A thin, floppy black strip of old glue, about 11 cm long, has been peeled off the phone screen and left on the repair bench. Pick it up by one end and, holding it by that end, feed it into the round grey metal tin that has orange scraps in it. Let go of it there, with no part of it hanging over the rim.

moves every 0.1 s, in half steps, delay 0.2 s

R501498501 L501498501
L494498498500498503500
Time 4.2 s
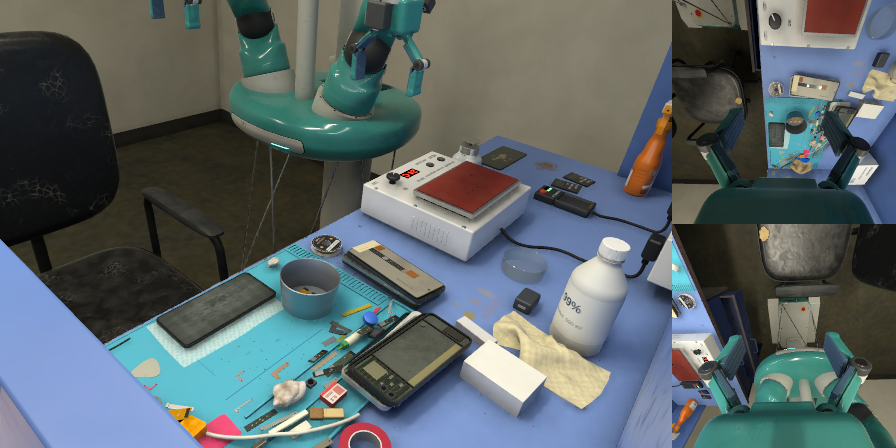C531 R429541492500600500425500566096e433500561 L522550449500600500575500434096e539484518

L481500494498496509495
L459504485494490516500
L438508477494484524488
L411510464495474536500
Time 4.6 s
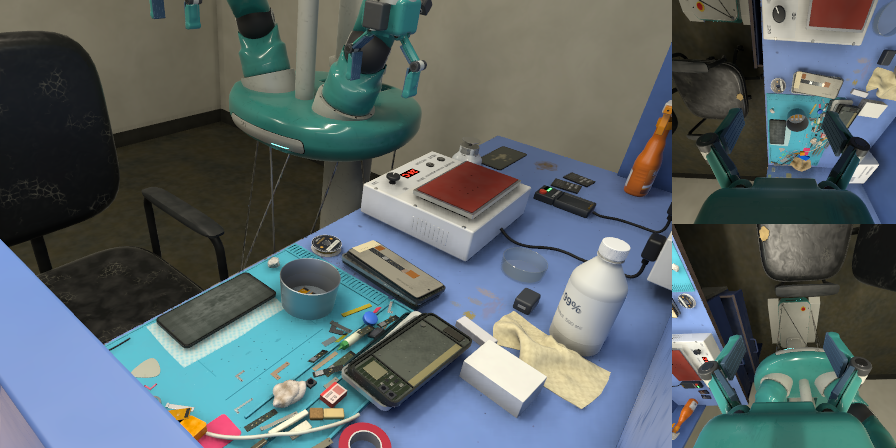C531 R429541492500600500425500566096e433500562 L519551447496600499577502436096e538485518

L390510456494466546489
L378508451497458551500
L375504445502452555491
L380504439508448558500
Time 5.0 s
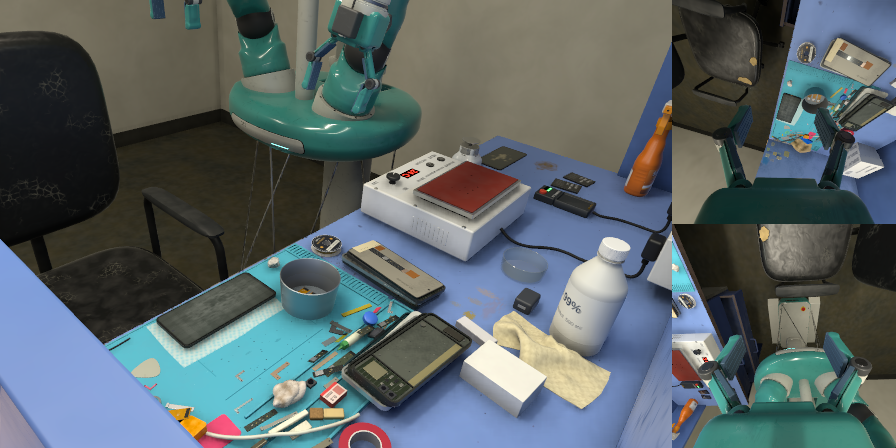C531 R429541492500600500425500566096e433500562 L499553439470595492585523453077e536487513

L389504436513444557492
L400508435519442554500
L411512434524442551493
L422518434528442549500
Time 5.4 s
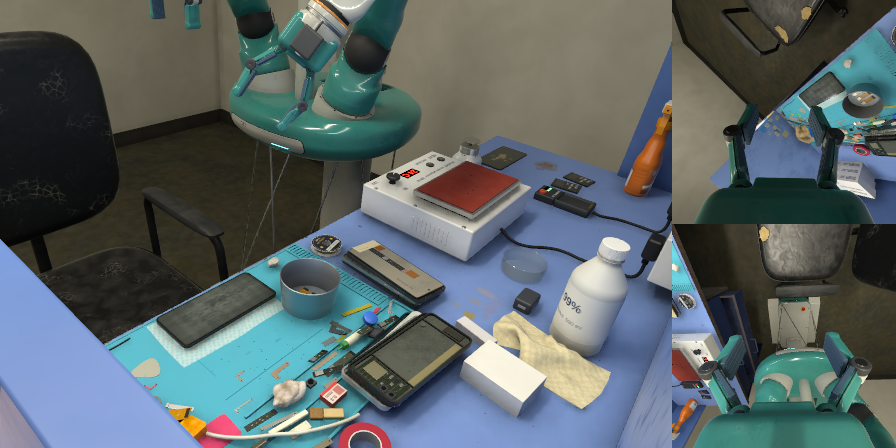C531 R429541492500600500425500566096e433500562 L474555426440578481580559490064e532492505

L432524432531442546493
L443532431532442545500
L453540432535442545494
L461550433538442542500
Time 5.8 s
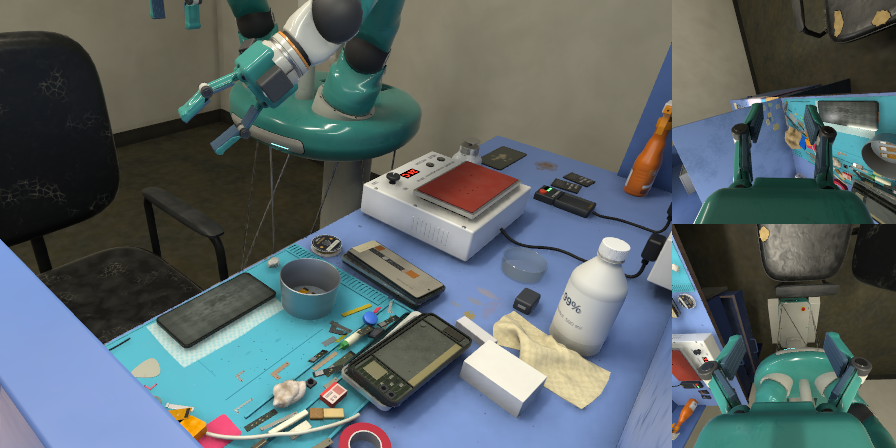C531 R429541492500600500425500566096e433500562 L457560412428561468551579534052e526500495

L466558435539442540494
L471568437542442540500
L475576441542444540495
L480584445542444540500
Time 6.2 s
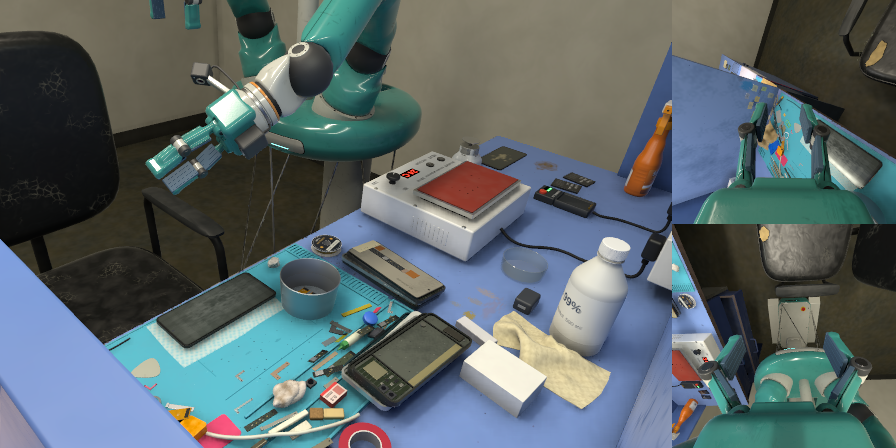C531 R429541492500600500425500566096e433500562 L449572398428551453505572569042e519511486

L483592447543444539496
L481596449542446540500
L482596452539446543500
L483586456532452542500
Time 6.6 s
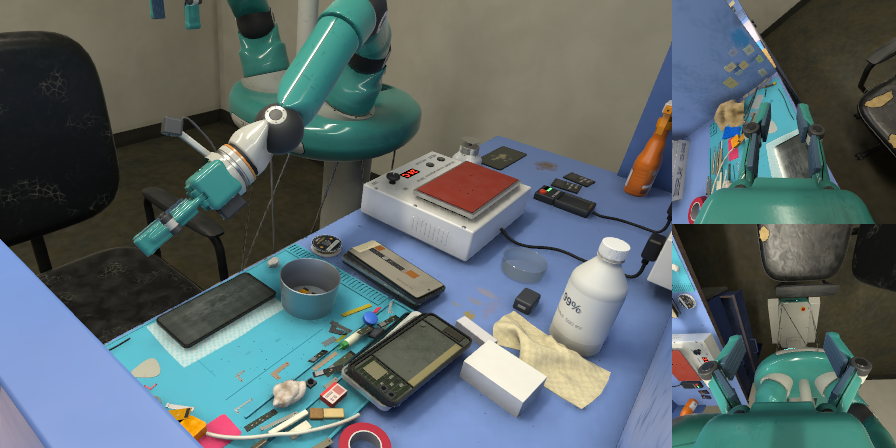C531 R429541492500600500425500566096e433500562 L444591386435548441457541580034e511527479

L482570460525460538500
L487546467516470530500
L490524475507480522500
L495506485501490511500
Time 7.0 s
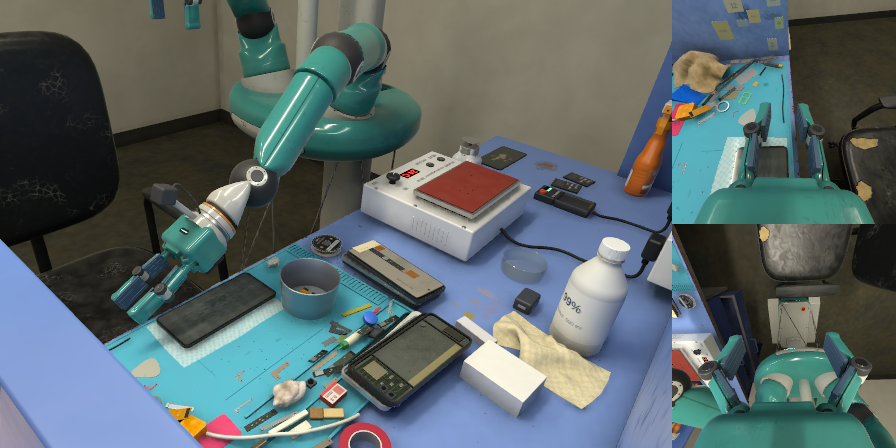C531 R429541492500600500425500566096e433500562 L440609378442545432426507567034e503547475

hold
hold
hold
hold
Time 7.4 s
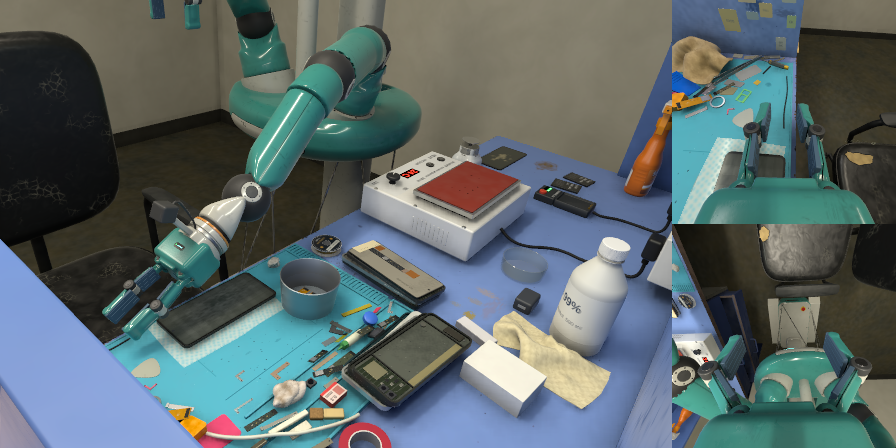C531 R429541492500600500425500566096e433500562 L439611375444542429422500562034e500555475

hold
L501494501
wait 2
L501498501
hold
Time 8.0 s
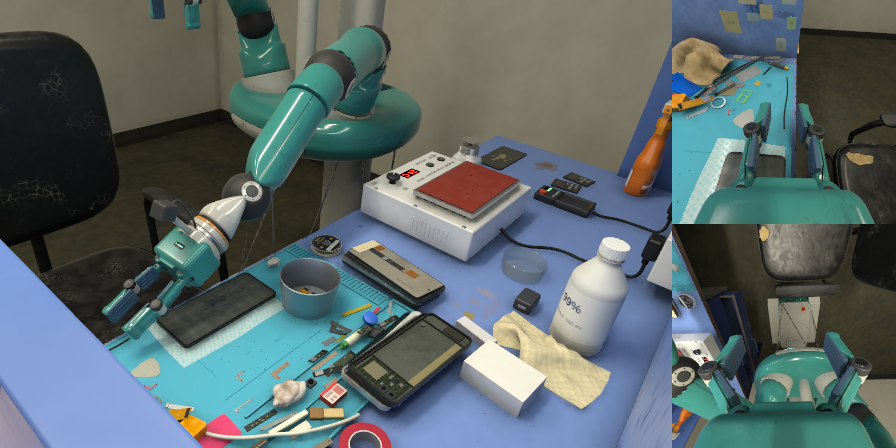C531 R429541492500600500425500566096e433500561 L439611375444542429422501562034e500554475

L501498501501500501475
L501502501
L501504501
L501506501
L501506501
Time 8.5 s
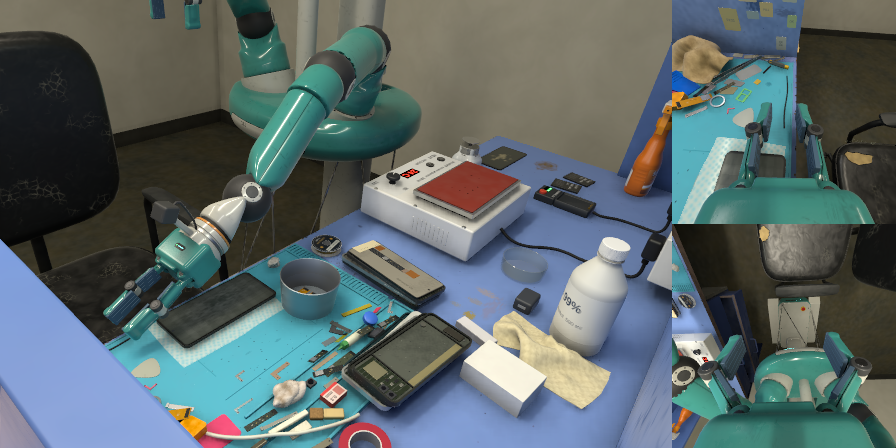C531 R429541492500600500425500566096e433500561 L439612375443543429422500562026e500555475

L500508503500498500500
L500506503
L500506503
L501506501
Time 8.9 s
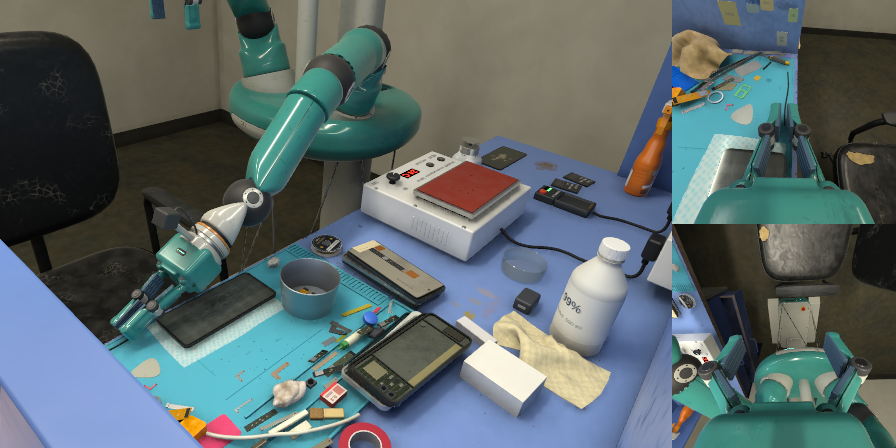C531 R429541492500600500425500566096e433500562 L439614375444543429421500562007e500556475

L501506501
L500506500
L500504500
L501504501
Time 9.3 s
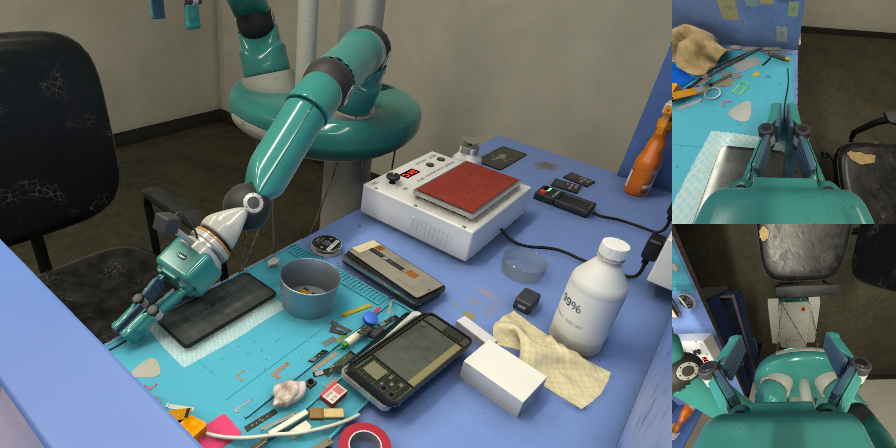C531 R429541492500600500425500566096e433500562 L440616376444543429421500562007e500558475

L501506501
L501510501500500500500
L500498500
hold
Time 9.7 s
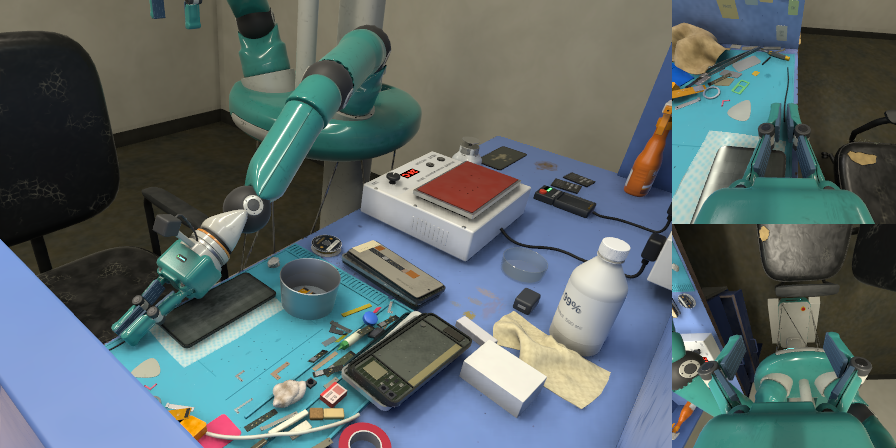C531 R429541492500600500425500566096e433500562 L439616375444542429421500562007e499559475

L501498501
hold
hold
hold
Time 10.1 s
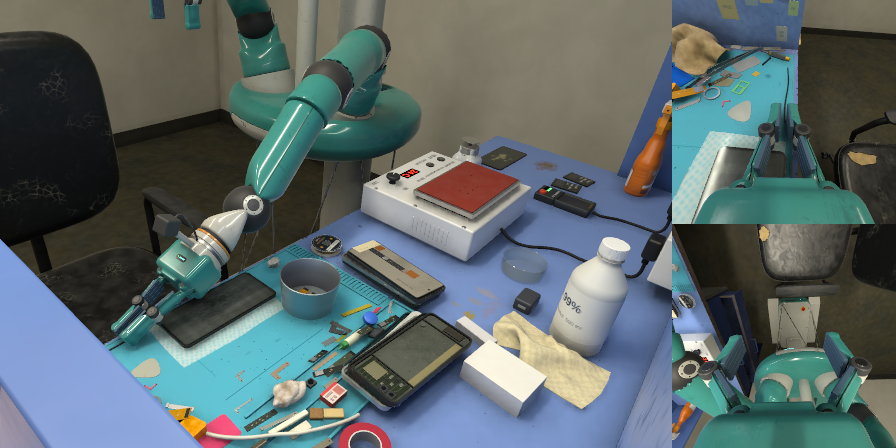C531 R429541492500600500425500566096e433500562 L439616375444542429421500562007e499559475

L500502503
L500504503500500500493
hold
hold
hold
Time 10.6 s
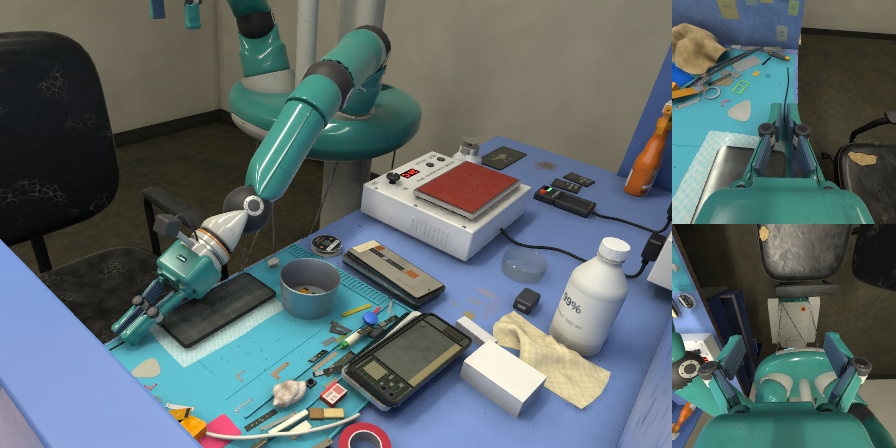C531 R429541492500600500425500566096e433500561 L439616375444542429421500562007e499559475

hold
L506504500
hold
hold
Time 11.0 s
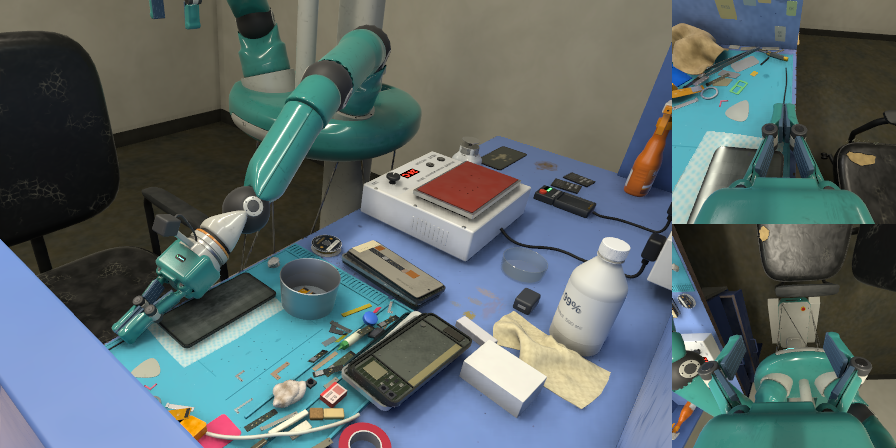C531 R429541492500600500425500566096e433500562 L439616376443542429422499562000e499559475

L506502500
L506498500
L507492498
L511478499
L515462498
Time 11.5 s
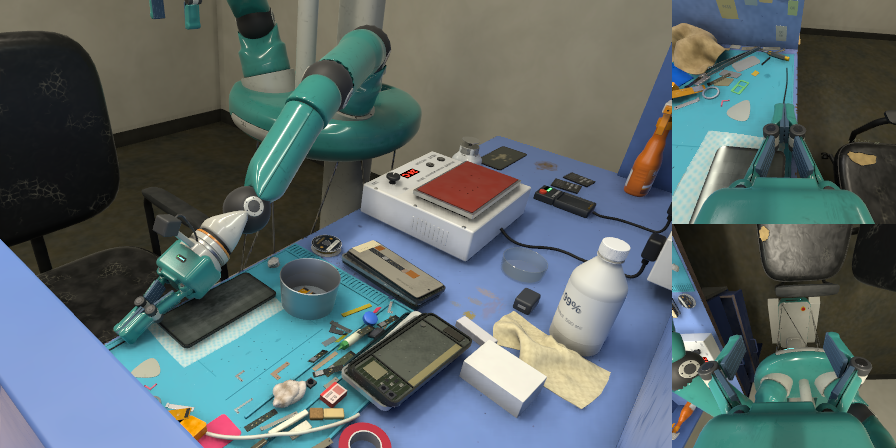C531 R429541492500600500425500566096e433500562 L439616376444542429421500562000e499559475

L521452497
L525452498
L524460497
L518472498
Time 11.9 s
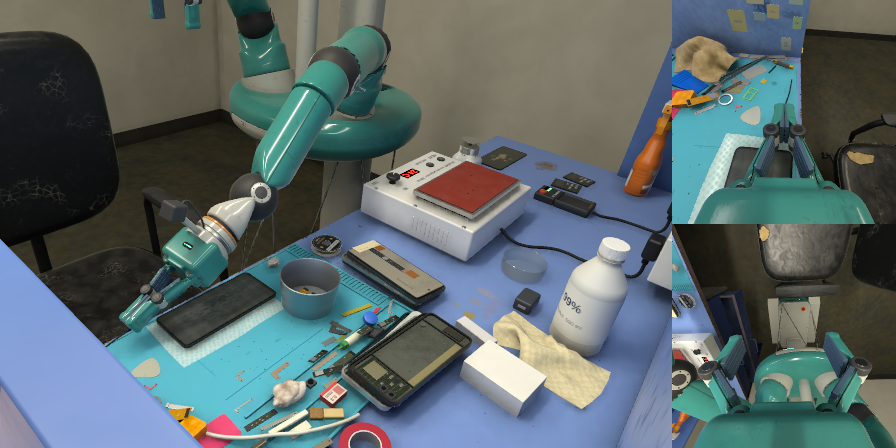C531 R429541492500600500425500566096e433500561 L443609375444542429421500562000e502553474

L511486499
hold
hold
L500496500
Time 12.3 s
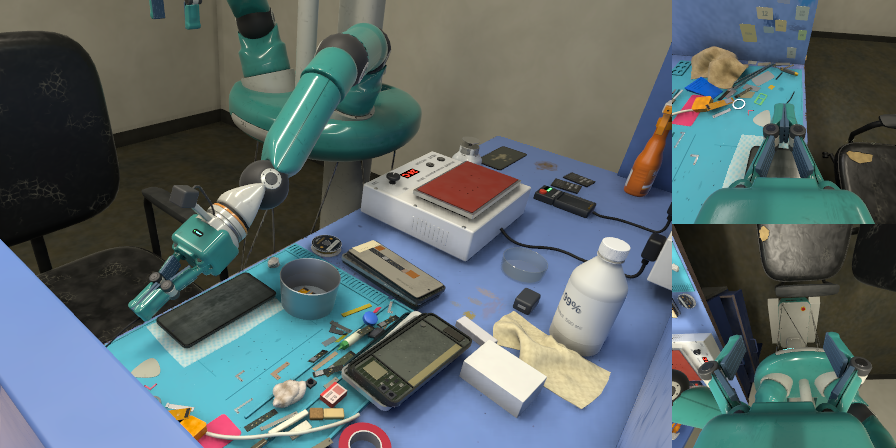C531 R429541492500600500425500566096e433500561 L446605374444542429421500562000e505547474

hold
hold
hold
hold
hold
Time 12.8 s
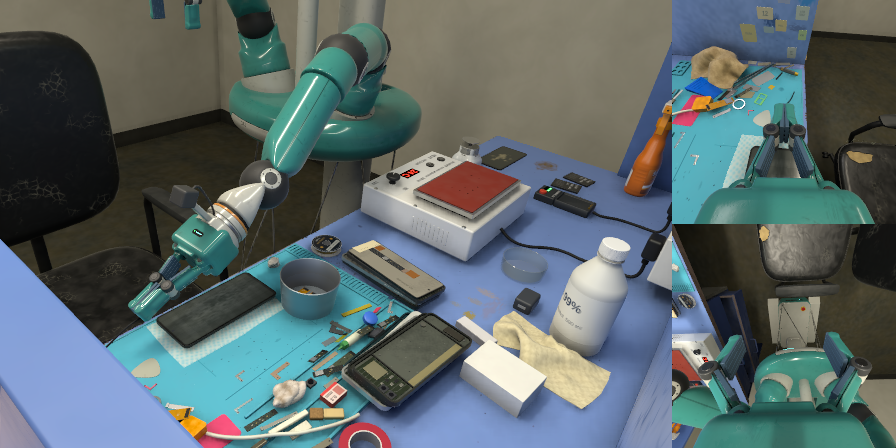C531 R429541492500600500425500566096e433500561 L446605374444542429421500562000e505547474

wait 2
L501488501501500499500
L503478503503500497500
L506464505504500496500
L512454508508500494500
L518452510509500492500
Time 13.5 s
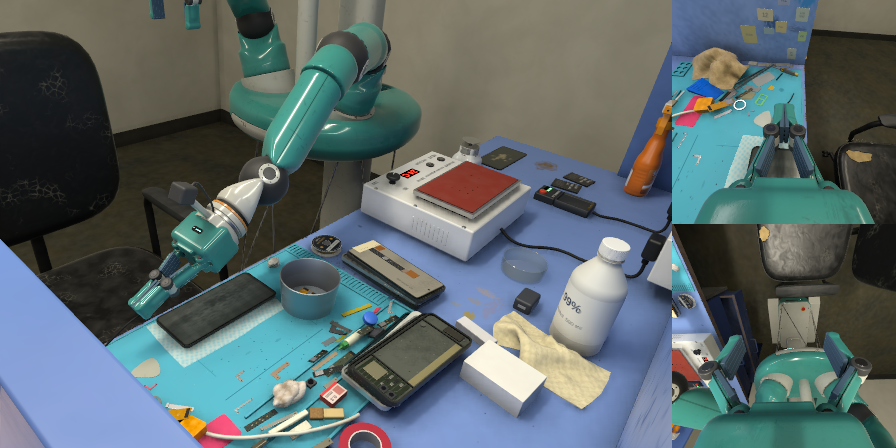C531 R429541492500600500425500566096e433500561 L446603374444543429421500562000e505546475

L521456513511500491500
L523458513514500491500
L529460515514500491500
L537460519516500488500
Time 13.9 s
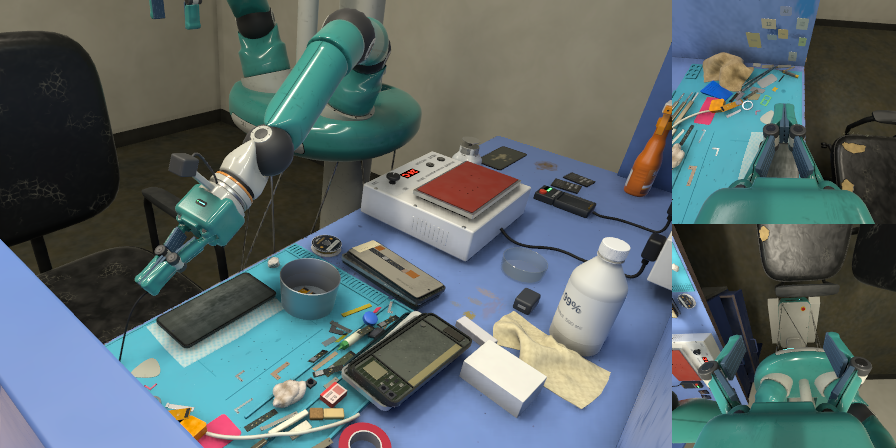C531 R429541492500600500425500566096e433500561 L449594376447551432421500562000e507536476

L551452527520500483500
L569444534526500480500
L585446540528500477500
L592454544530500476500
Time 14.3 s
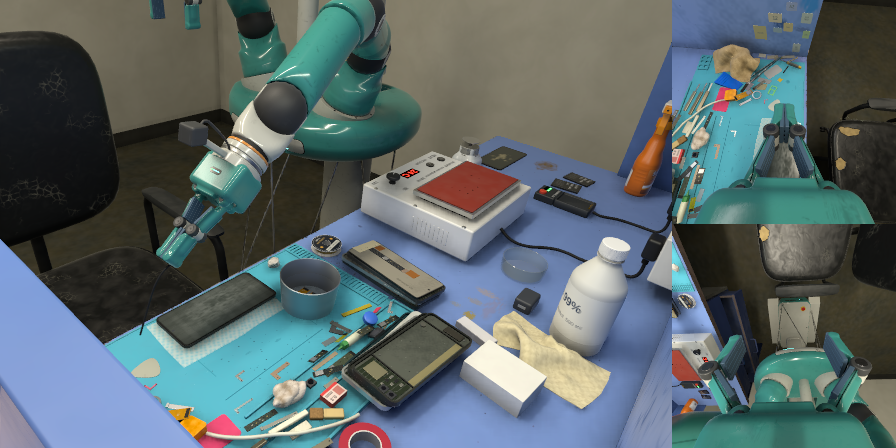C531 R429541492500600500425500566096e433500561 L457585380452563439422500562000e511526479

L595462547533500475500
L596470548531500477500
L570482536522500485500
L531494517509500492500
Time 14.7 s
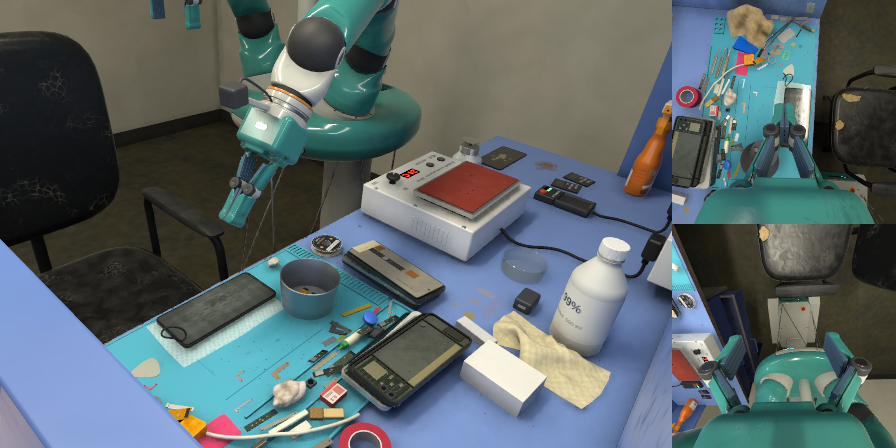C531 R429541492500600500425500566096e433500561 L475575389464581454422500562000e518516483

hold
hold
hold
hold
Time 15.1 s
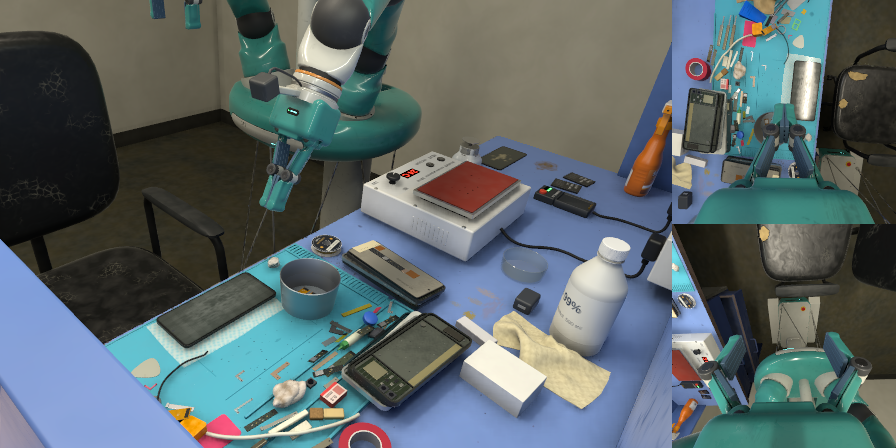C531 R429541492500600500425500566096e433500561 L484574393470588462421500562000e521514484

L497500497499500501510
L491506489495500503511
L485514478491500508500
L477524469487498512521
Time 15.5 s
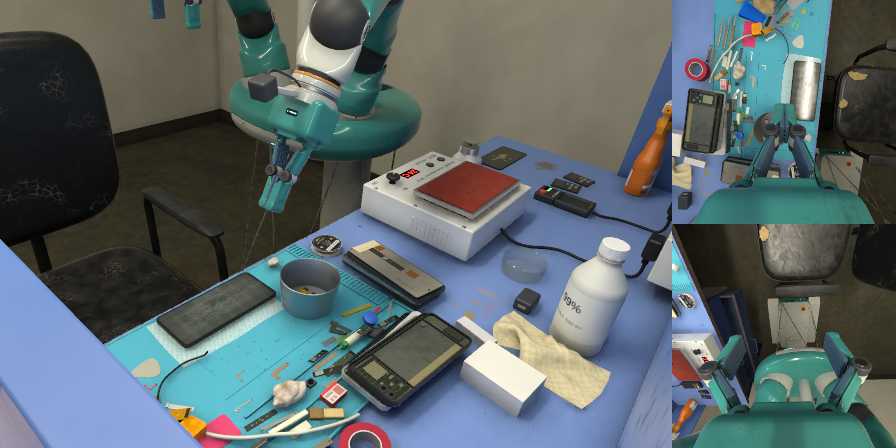C531 R429541492500600500425500566096e433500562 L484574393470587462421500562000e520514484

L468542458481498515500
L460556451476498518511
L457570449474500520500
L460576451476500518505
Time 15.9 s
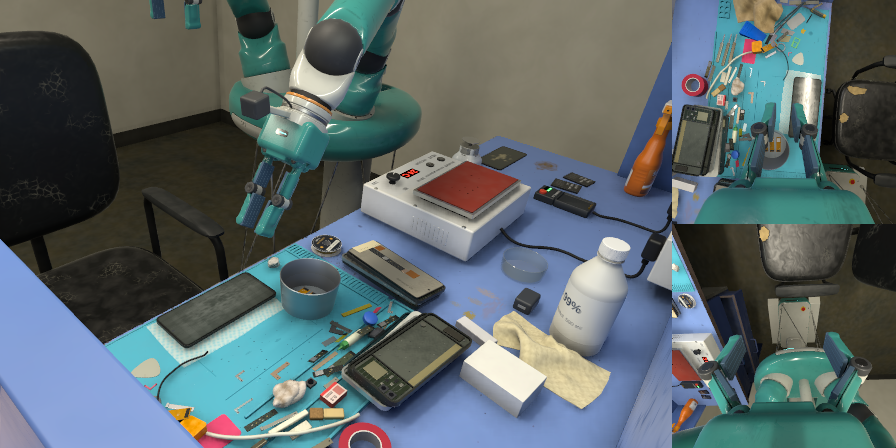C531 R429541492500600500425500566096e433500562 L479580386464581453421500561021e519519481

L465580455478498515500
L469580459481498515500
L475570467485498511500
L483554477489498506500
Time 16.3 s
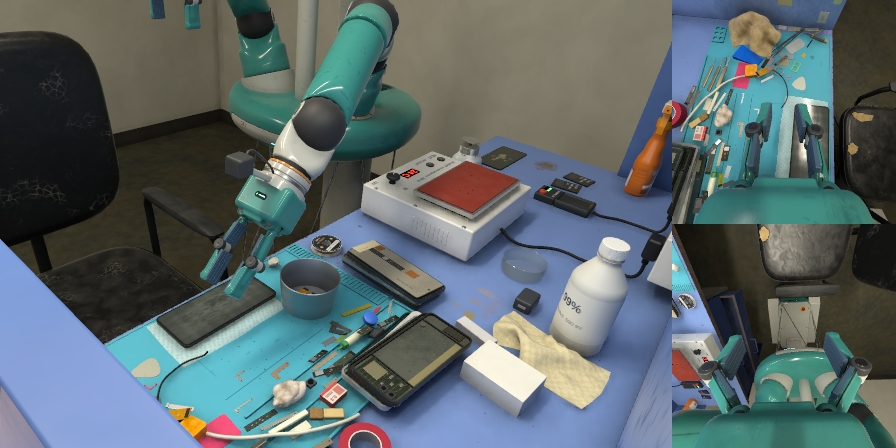C531 R429541492500600500425500566096e433500562 L470596376455567441421500561031e516534476

L489534485493500505500
L494520492
L498508496
hold
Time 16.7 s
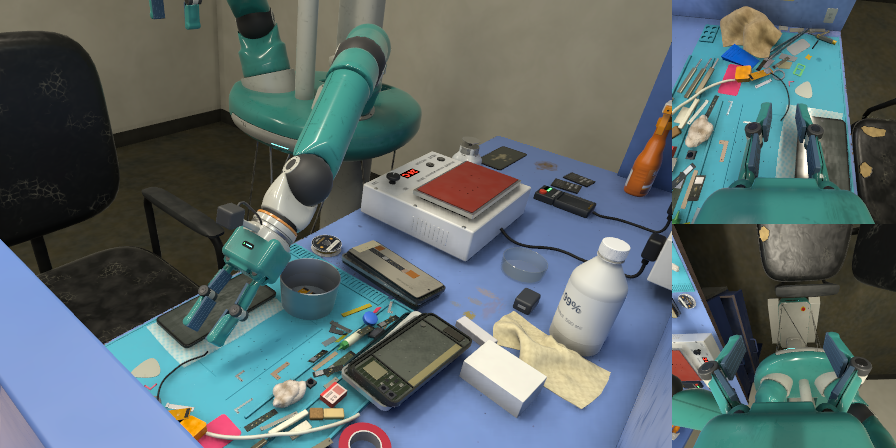C531 R429541492500600500425500566096e433500562 L466609370452559436420500560031e512549473

hold
hold
L499504501500500500483
L499510499
L497514497
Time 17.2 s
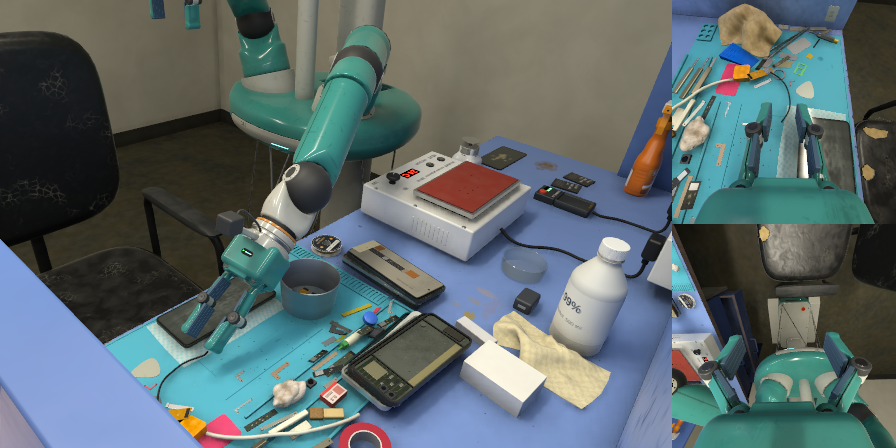C531 R429541492500600500425500566096e433500561 L466610370451559436420500560031e512551473

L499514499
L500510500
L500508500
L500506500
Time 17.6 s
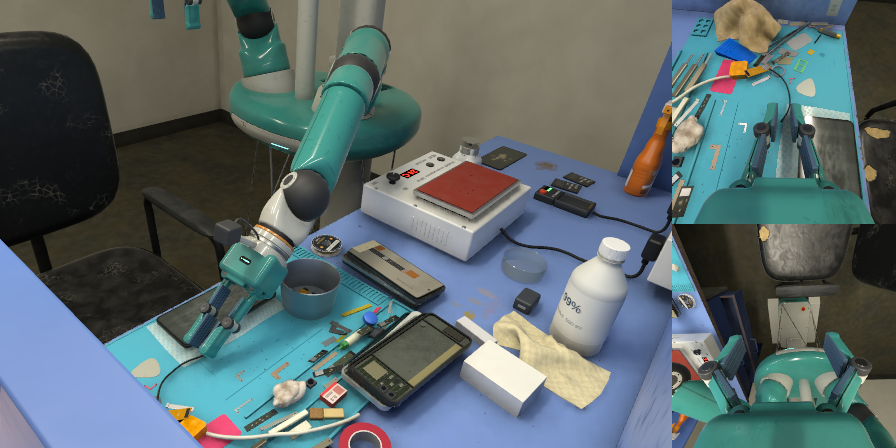C531 R429541492500600500425500566096e433500561 L465613369451559436420500560014e511555473

L500502500
hold
hold
L500498500500500500486
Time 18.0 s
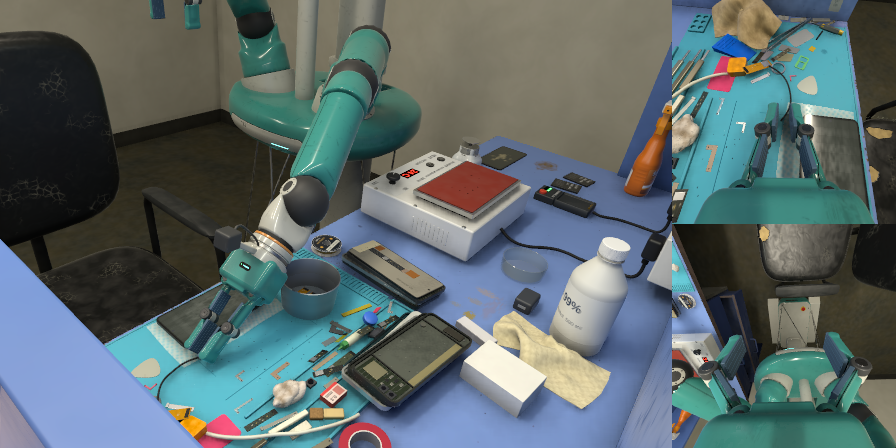C531 R429541492500600500425500566096e433500562 L465615369451559436420500560014e511557473

hold
hold
hold
hold
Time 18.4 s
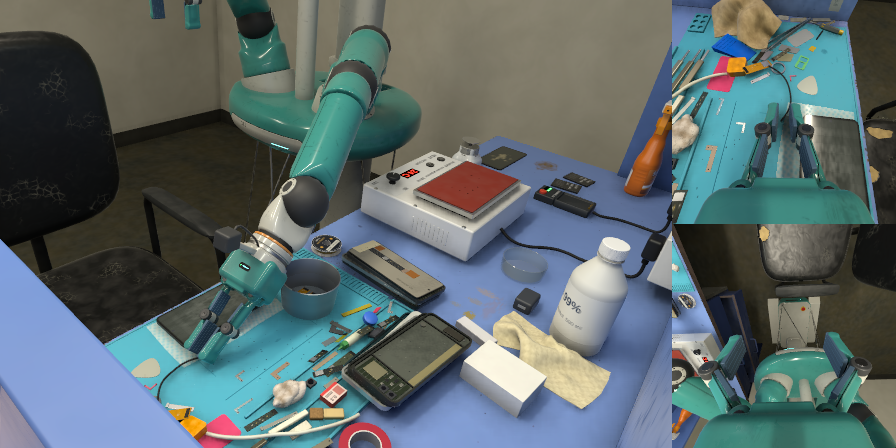C531 R429541492500600500425500566096e433500562 L465615369451559436420500560011e510558473

L501496501
hold
hold
hold
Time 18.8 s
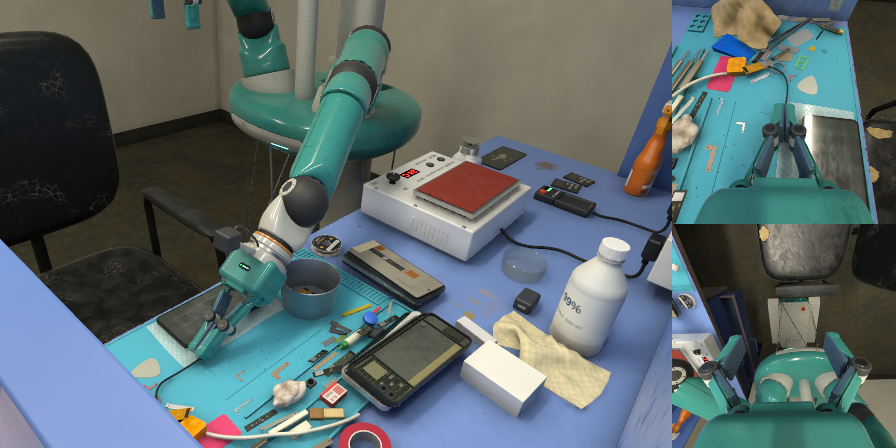C531 R429541492500600500425500566096e433500561 L465615369451559436420500560000e510558473

hold
L501494501
L501488501
L502478504
L503466505
L505454507
